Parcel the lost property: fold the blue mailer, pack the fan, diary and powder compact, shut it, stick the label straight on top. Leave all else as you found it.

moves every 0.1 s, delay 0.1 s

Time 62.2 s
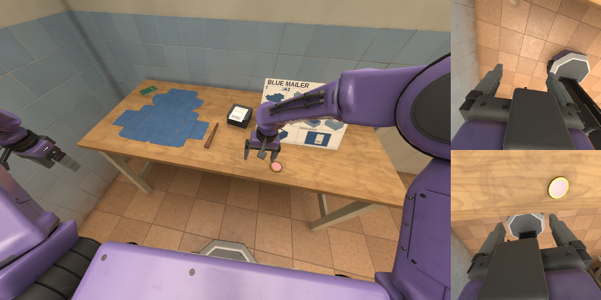C553 R531626335500600500599500487094e551517275 L347620322500600500599500487094e407519285 E507553

hold
R500498500 L500497500
R500491500e500491500 L500491500e500491500
R500482500e500482500 L500482500e500482500
R500473500e500474499 L500473500e500474500
R501468499e501471497 L500468499e501471498
R501470499e501472498 L500469500e501472499
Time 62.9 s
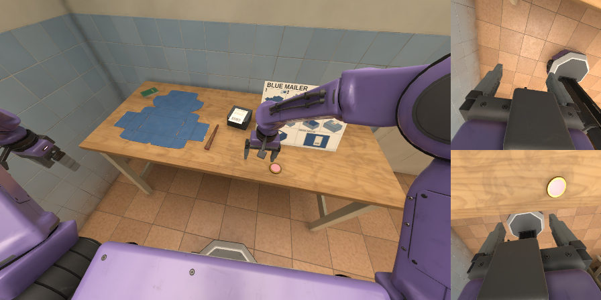C553 R531626335500600500599500487094e551517275 L347619322500600500599500487094e407519284 E507553

R500471500e501473499 L500471500e501473499
R500475500e500475500 L501475500e500475501
R500475501e500475500 L501476500e500475500
R500478500e499476501 L500478500e499476501
R500484500e499480503 L500484500e498480502
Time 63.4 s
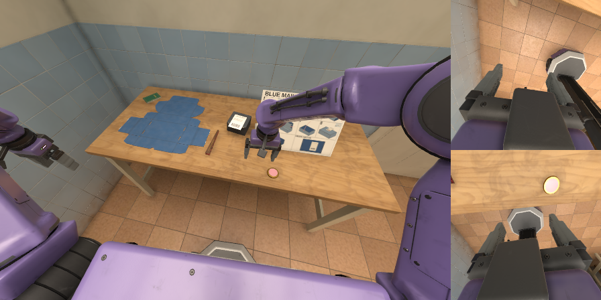C553 R531625335500600500599500487094e552516274 L348618322500600500599500487094e408518284 E507553

hold
hold
L500500500
hold
hold
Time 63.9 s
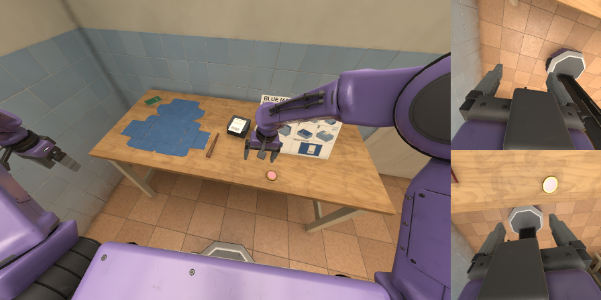C553 R531627335500600500599500487094e551517275 L348620322500600500599500487094e407519285 E507553

hold
L502500501
L506504503498501499500
L513510506496502498500e500504505
L521516509494503498500e499507508
